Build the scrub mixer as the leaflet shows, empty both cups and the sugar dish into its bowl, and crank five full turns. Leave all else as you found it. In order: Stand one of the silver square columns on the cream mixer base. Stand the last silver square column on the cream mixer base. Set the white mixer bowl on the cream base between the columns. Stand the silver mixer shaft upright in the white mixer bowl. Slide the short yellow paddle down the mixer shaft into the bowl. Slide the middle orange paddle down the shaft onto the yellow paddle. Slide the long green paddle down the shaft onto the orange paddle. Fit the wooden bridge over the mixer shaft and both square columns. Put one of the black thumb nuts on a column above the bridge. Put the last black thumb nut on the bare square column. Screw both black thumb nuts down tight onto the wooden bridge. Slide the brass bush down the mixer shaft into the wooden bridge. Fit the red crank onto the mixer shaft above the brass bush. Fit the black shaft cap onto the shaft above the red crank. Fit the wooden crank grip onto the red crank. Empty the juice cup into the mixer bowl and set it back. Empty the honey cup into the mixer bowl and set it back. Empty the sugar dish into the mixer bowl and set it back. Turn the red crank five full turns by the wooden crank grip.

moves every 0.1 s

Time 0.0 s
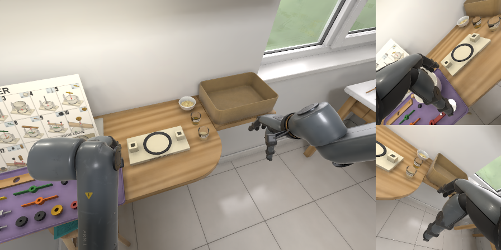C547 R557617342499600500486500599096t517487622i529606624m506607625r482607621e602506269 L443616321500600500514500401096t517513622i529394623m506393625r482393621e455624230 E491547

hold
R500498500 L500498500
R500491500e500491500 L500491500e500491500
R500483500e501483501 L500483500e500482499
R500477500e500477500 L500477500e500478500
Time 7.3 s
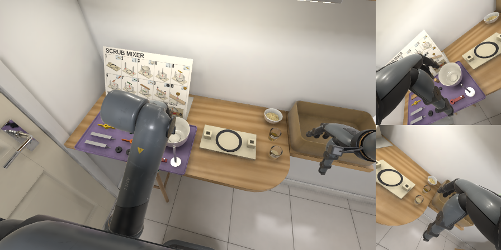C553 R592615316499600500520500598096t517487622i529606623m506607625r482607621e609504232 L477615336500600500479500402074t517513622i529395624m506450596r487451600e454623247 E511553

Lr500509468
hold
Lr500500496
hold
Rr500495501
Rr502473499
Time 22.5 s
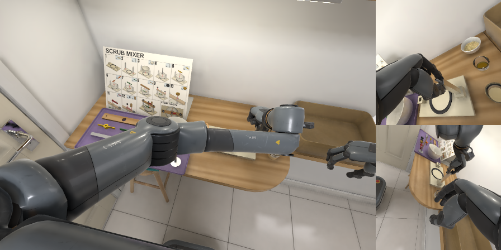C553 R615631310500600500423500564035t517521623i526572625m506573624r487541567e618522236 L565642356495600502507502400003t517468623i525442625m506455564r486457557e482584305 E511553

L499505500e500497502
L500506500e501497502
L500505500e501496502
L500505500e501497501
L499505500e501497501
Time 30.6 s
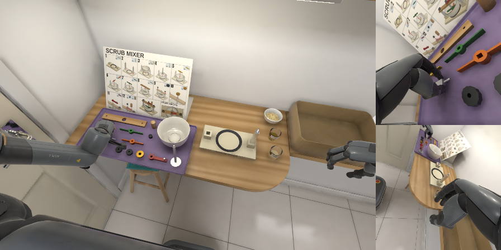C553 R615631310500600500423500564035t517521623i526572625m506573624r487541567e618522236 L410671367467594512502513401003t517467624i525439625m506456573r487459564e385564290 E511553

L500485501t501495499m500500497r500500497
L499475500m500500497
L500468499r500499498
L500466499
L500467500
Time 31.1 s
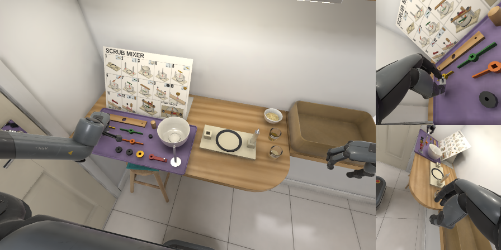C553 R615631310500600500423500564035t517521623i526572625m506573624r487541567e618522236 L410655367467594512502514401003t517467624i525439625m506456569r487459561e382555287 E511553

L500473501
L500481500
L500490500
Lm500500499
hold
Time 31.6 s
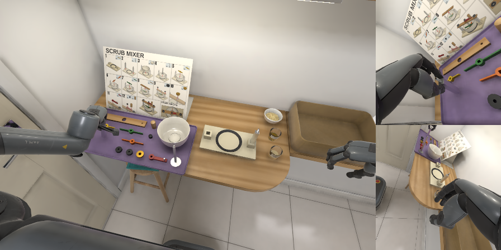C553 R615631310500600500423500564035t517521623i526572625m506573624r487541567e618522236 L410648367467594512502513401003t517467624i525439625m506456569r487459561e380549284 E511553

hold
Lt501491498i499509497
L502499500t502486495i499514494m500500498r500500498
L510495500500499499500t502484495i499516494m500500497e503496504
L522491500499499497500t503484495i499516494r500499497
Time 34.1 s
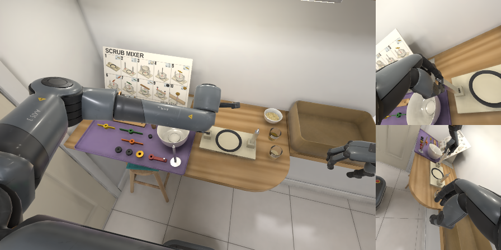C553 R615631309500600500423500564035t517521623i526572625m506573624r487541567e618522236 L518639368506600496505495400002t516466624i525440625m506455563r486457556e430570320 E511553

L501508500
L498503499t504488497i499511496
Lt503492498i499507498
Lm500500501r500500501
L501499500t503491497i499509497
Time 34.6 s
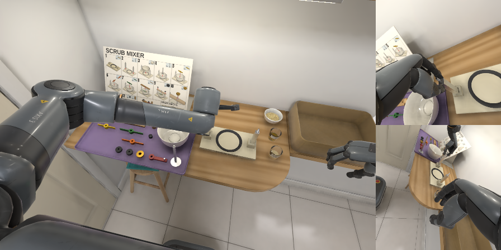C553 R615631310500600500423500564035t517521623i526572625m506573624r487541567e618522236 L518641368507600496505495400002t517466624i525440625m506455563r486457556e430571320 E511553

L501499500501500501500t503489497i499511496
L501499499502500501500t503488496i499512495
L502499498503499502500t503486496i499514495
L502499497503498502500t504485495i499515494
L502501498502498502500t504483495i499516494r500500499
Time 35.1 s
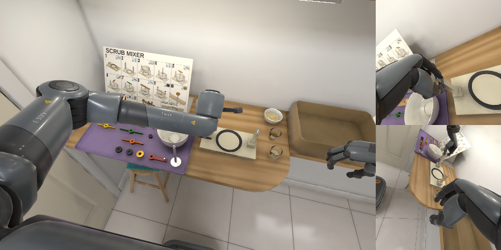C553 R615631310500600500423500564035t517521623i526572625m506573624r487541567e618522236 L519641368504600500507500400002t517466624i525440625m506455564r486457557e432572320 E511553

L502503498502499502500m500500499
L501504499
L500505500
L499505500
L499505500
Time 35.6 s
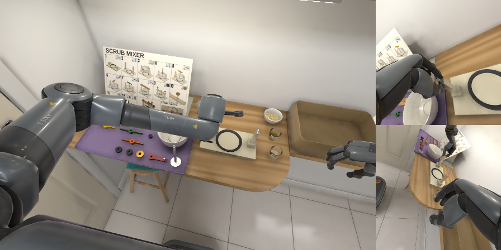C553 R615631310500600500423500564035t517521623i526572625m506573624r487541567e618522236 L519643368503600501508501400001t517465624i525440625m506455563r486457556e434573320 E511553

L500505500
L501505500
L500505500
L500505499
L500505499
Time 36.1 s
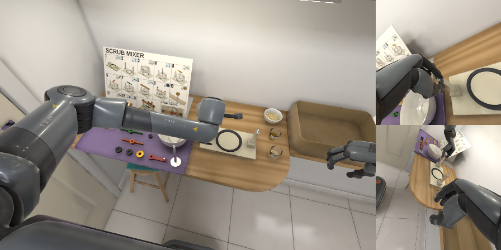C553 R615631310500600500423500564035t517521623i526572625m506573624r487541567e618522236 L520646367503600501508501400001t517465624i525440625m506455563r486457556e434575320 E511553

L500505500
L499504500
L499503500
L500500500
hold
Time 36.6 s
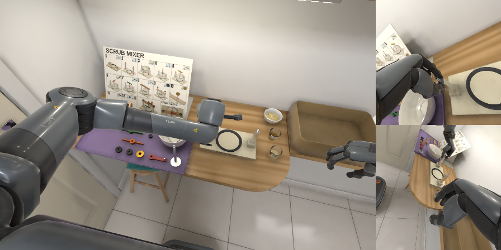C552 R615631310500600500423500564035t517521623i526572625m506573624r487541567e618522236 L520647368503600501508501400001t516465624i525440625m506455563r486457556e435576320 E511553

hold
hold
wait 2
L499500500t504485495
Lt501493498i499508498
Lt500501500i500499500
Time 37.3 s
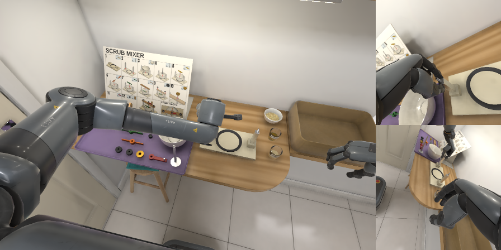C553 R615631310500600500423500564035t517521623i526572625m506573624r487541567e618522236 L520647368503600501508501400002t516466624i525440625m506455563r486457556e435576319 E511553

hold
Lt500501500i500498500
Lt500502500i500498500
Lt500503500i500497500
Lt500504500i500497500
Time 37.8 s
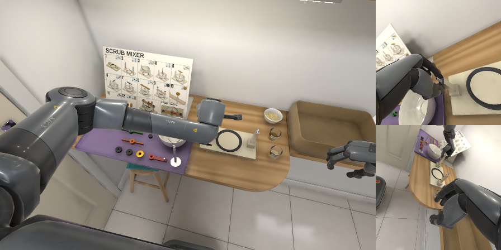C553 R615631310500600500423500564035t517521623i526572625m506573624r487541567e618522236 L520647368503600501508501400007t516469624i525436625m506455563r486457556e435576319 E511553

Lt501504500i500499500m500500502r500501502
Lt501502500m500501506r500501505
Lt501500500i500502500m500500506r500503506
L500493500t500502500i500498500m500500506r500502506
L500482500t500499500i500501500m500500506r500501505
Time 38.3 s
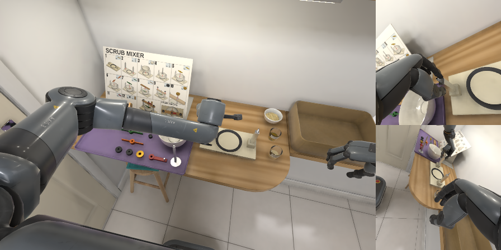C553 R615631310500600500423500564035t517521623i526572625m506573624r487541567e618522236 L520646368503600501508501400010t517472624i525436625m506456569r487460562e434575320 E511553

L494472498501501499500t500501500i500499500r500500504
L485466495503503498500m500500503
L471476492506505496500e458486492
L458497489509508494500m500500501e446491482
L451513486510510493500
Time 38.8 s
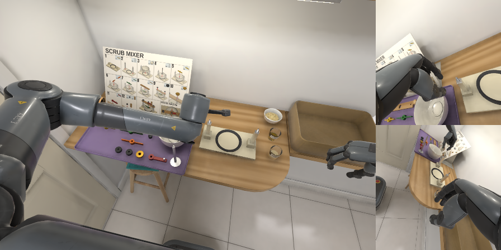C553 R615631310500600500423500564035t517521623i526572625m506573624r487541567e618522236 L508635365509599510501510401011t517473624i525435625m506456574r487460566e416569316 E511553

L449518485511510492500
L450518485511510492500
L451519485511511492500
L451519485511511492500e460493458
L450520485511510492500e468493460
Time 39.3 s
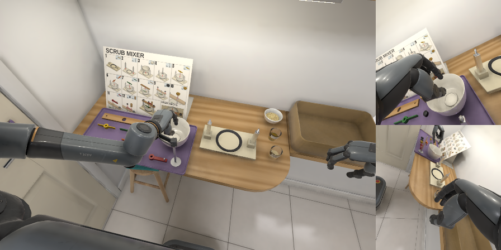C553 R615631310500600500423500564035t517521623i526572625m506573624r487541567e618522236 L482643359526592528485533407011t517473624i525435625m506456575r487460566e390567295 E511553

L461520488508508494500e479497470
L476520492504505497500
L490514497
L498506500500501500500
hold
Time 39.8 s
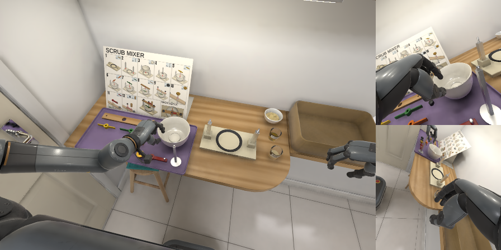C553 R615630310500600500423500564035t517521623i526572625m506573624r487541567e619522236 L471650355533588533480541411011t517473624i525435625m506456575r487460566e384567287 E511553

hold
hold
hold
L500508501
L500515502501499500500
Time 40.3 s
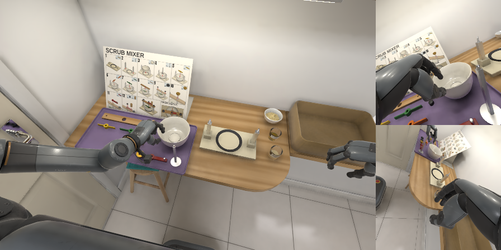C553 R615630310500600500423500564035t517521623i526572625m506573624r487541567e619522236 L470652356533588533479541411011t517473624i525435625m506456575r487460566e385568287 E511553

L500518501
L500517500
L500513500
L500509500
L500505499
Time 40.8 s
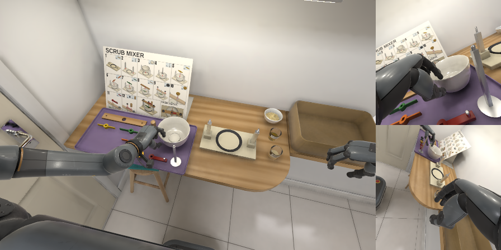C553 R615630310500600500423500564035t517521623i526572625m506573624r487541567e619522236 L470660356533588534480542411011t517473624i525435625m506456575r487460566e387574287 E511553

hold
hold
Lt500496500i500504500
Lt500494500i499506500
Lt500494500i499506500
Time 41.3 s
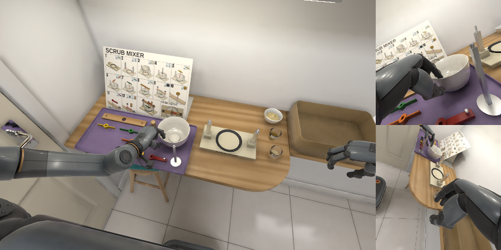C553 R615630310500600500423500564035t517521623i526572625m506573624r487541567e618522236 L470660356533588534480542411005t517469624i525439625m506456575r487460566e387575287 E511553

Lt500494500i499507500
Lt500494500i499507500
Lt500494500i499507500
Lt500494500i500502499
Lt500498499i499505498
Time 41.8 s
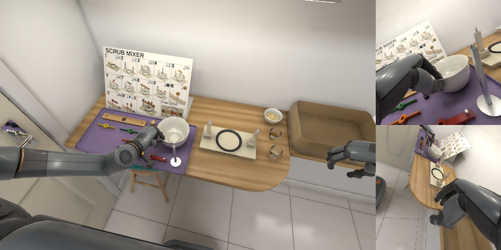C553 R615630310500600500423500564035t517521623i526572625m506573624r487541567e618522236 L470660356533588534480542411000t517462624i524445626m506456575r487460566e387575287 E511553

Lt501493497i499511496m500500499r500499499
Lt502489495i499515494m500500497r500500497
Lt501491497i499511496
L500498500m500500497r500500497
L501489500t502491497m500500497r500500497
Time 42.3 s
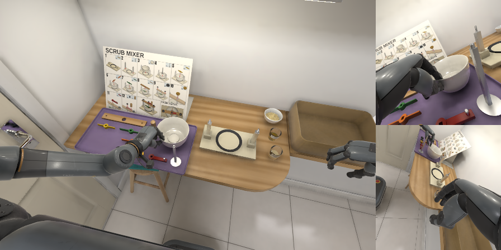C553 R615630310500600500423500564035t517521623i526572625m506573624r487541567e618522236 L470660356533588534480541411000t516461623i524448625m506456571r487460563e387574287 E511553

L503477499i499509497m500500497r500500497e495485501
L510465499e495480503
L518456498m500500497r500500497e497480505
L524453498t504487496i499513495m500500497e499483506
L527454497t505485495i499514494m500500497r500499498e501485508
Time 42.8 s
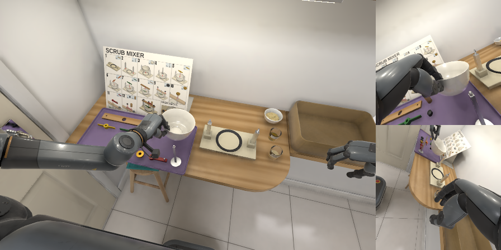C553 R615631310500600500423500564035t517521623i526572625m506573624r487541567e618522236 L479639355533588533480541411000t515462623i524448625m506456567r487460558e385565289 E511553

L528456497t505483494i499515493m500500497e505488511
L529458498t506480492i499516492r500499499e506492512
L534465497t506478491i499516492m500499498r500499499e512500517
L541474495r500499499e521509524
L548485495500500499500i499517492r500499499e529519528
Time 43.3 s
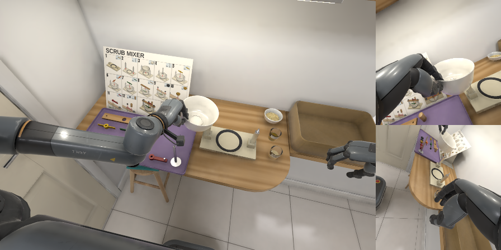C553 R615631310500600500423500564035t517521623i526572625m506573624r487541567e619522236 L498621353533588533480541411000t514461623i524450624m506455563r487458557e391563297 E511553

L551495495r500499499e536525529
L551500495e540526527
L550503494e543525523
L546512494e543526517
L541524495e540527510
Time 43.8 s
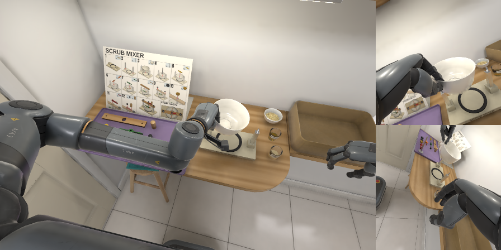C553 R615631310500600500423500564035t517521623i526572625m506573624r487541567e618522236 L525625350533589533480540411000t514461623i524450624m506455563r486457556e412577311 E511553

L528536496t509479491e530526502
L515543497e520523496
L505544498e512520492
L500539499e507516492
L498528499
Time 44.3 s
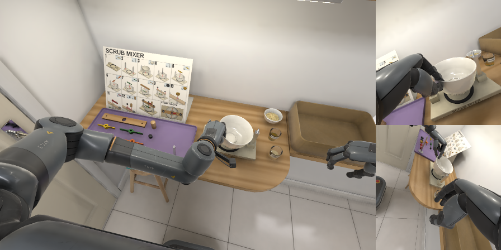C553 R615631310500600500423500564035t517521623i526572625m506573624r487541567e618522236 L531647349533588533480540411000t514460623i524450624m506455563r486457556e424589309 E511553

L499517499t509480492i499518491
L500507500
hold
hold
hold
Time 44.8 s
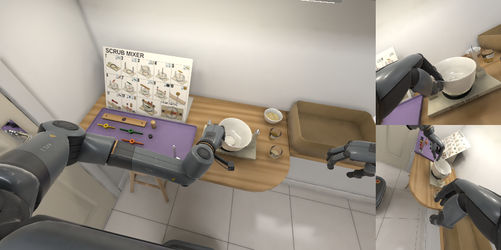C553 R615631310500600500423500564035t517521623i526572625m506573624r487541567e618522236 L531650349533588533480540411000t514461623i524450624m506455563r486457556e424591308 E511553

hold
L499502504498500496500
L499505508495500493500
L499506509494500493500
L499505508494500493500
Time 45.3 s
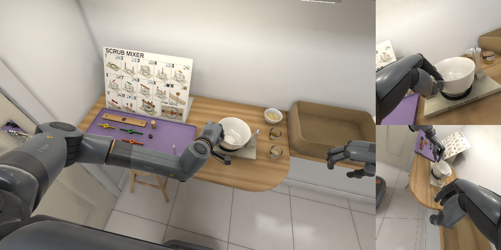C553 R615631309500600500423500564035t517521623i526572625m506573624r487541567e618522236 L531652352540588526484535408000t514461623i524450624m506455563r486457556e423591307 E511553

L499503505t510479492
L499501501499500498500
hold
hold
hold
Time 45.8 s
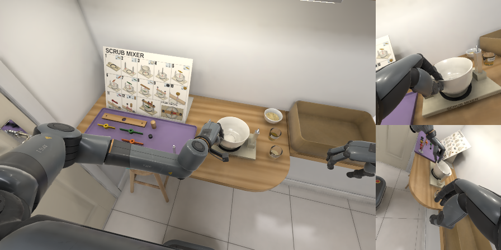C553 R615631310500600500423500564035t517521623i526572625m506573624r487541567e618522236 L531653353543587524485533407000t515461623i524450624m506455563r486457556e422591307 E511553

L499500500500500499500
L498501499500500498500
L497502499500500498500
L498503499500500498500
L499504499
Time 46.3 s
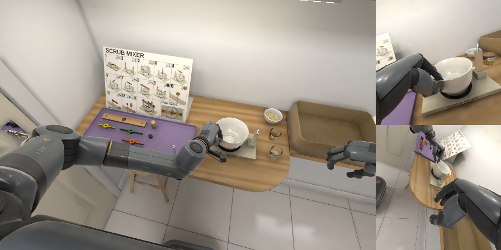C553 R615631310500600500423500564035t517521623i526572625m506573624r487541567e618522236 L530655353545586524485533407000t515461623i524450624m506455563r486457556e421592306 E511553

L500504499
L500503500e502499501
L500503500
L500504500
L499504499
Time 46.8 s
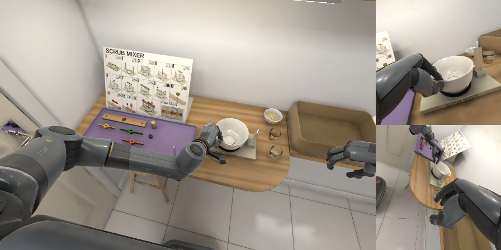C553 R615631310500600500423500564035t517521623i526572625m506573624r487541567e618522236 L530657353545586524485533407000t515461623i524450624m506455563r486457556e422593306 E511553

L500499500
Lt510479491
L500499500
hold
hold
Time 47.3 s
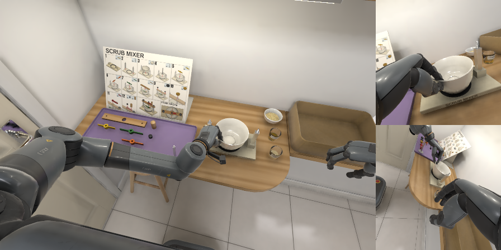C553 R615631310500600500423500564035t517521623i526572625m506573624r487541567e618522236 L530657353545586524485533407000t515461623i524450624m506455563r486457556e422593306 E511553

hold
Lt510480492i499517492
Lt505490497i499508497
Lt500501500i500500499
Li500499500
L499500500t500501500i500499500
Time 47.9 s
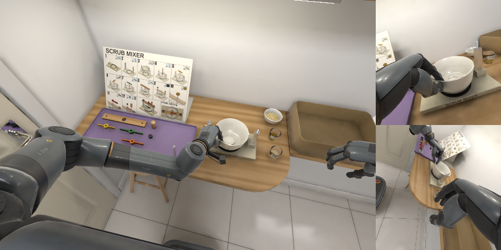C553 R615631310500600500423500564035t517521623i526572625m506573624r487541567e618522236 L530657353545586524485533407000t514463623i524448624m506455563r486457556e422593306 E511553

Lt501501500i500498500
L500500500t501503500i500497500
Lt502506500i501492500m500501505r500501504
Lt503507500m500500506r500503506
Lt501504500m500500506r500503507
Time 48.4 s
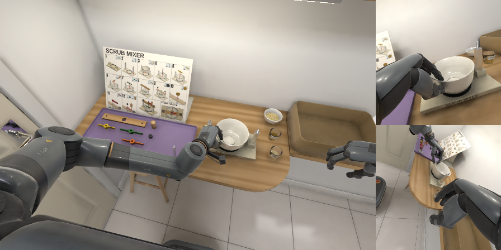C553 R615631310500600500423500564035t517521623i526572625m506573624r487541567e618522236 L530657353545586524486534407003t516468623i525441625m506456567r487459560e422593305 E511553

Lt501500500m500500506r500501506
L500494500t500503500i501495500m500501505r500500504
L499483500m500501504r500499503
L492473498499498502500
L482467494496495505500r500500501e484479507
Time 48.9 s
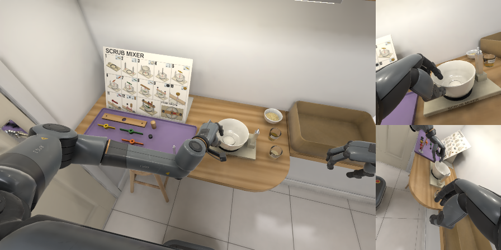C553 R615631310500600500423500564035t517521623i526572625m506573624r487541567e618522236 L529650352544586524486533407010t517472623i525435625m506456574r487460566e419590306 E511553

L472470491494492508500e480476506
L464479488493490510500e480480502
L459486486492489511500e480483499
L458487486492489511500e481483497
L458488487491489511500e482484496
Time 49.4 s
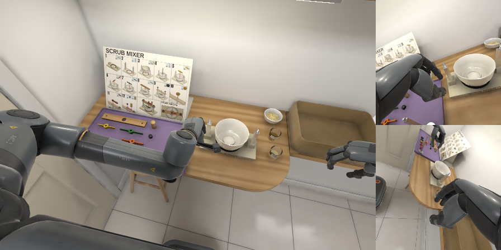C553 R615631309500600500423500564035t517521623i526572625m506573624r487541567e618522236 L509639346525595518499519402010t517472623i525435625m506456575r487460567e408579307 E511553

L458488487491488512500e484485496
L459488487492488512500e485486496
L459488487492489511500e486483496
L467494490493491509500
L479502494495494506500
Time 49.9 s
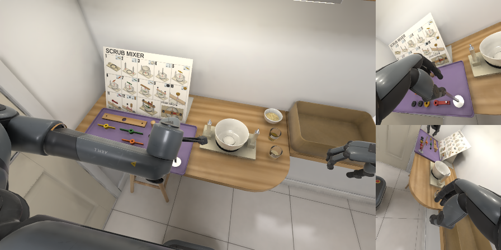C553 R615631310500600500423500564035t517521623i526572625m506573624r487541567e618522236 L488633339504600507516506401010t517472623i525435625m506456575r487460567e400571305 E511553

L490506497498497504500
L497503499
hold
hold
L500501500
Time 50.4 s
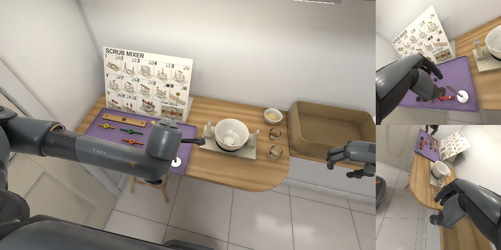C553 R615631310500600500423500564035t517521623i526572625m506573624r487541567e618522236 L485635338500600505518505402010t517472623i525435625m506456575r487460567e400571304 E511553

L500508500499500499500
L501516500499501499500
L502519500
L501518500
L500514499
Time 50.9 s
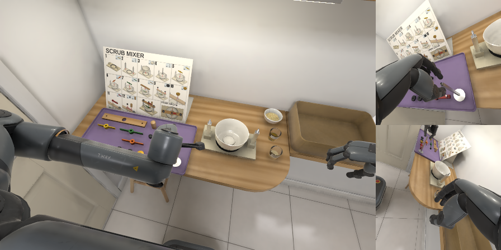C553 R615631310500600500423500564035t517521623i526572625m506573624r487541567e618522236 L486642338501600504517504402010t517472623i525435625m506456575r487460567e401575303 E511553

L500510499
hold
hold
L500500500
Lt500495500i500504500
hold
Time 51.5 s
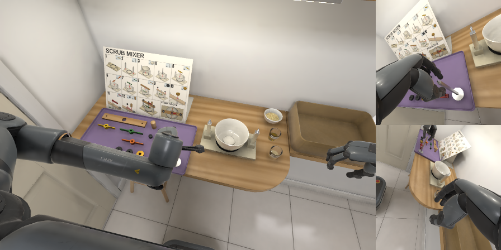C553 R615631310500600500423500564035t517521623i526572625m506573624r487541567e618522236 L486645338501600504517504402009t517472623i525435625m506456575r487460567e401576303 E511553

Li500504500
Lt500496500i500504500
Li500504500
Lt500496500i500505500
Lt500496500i500505500
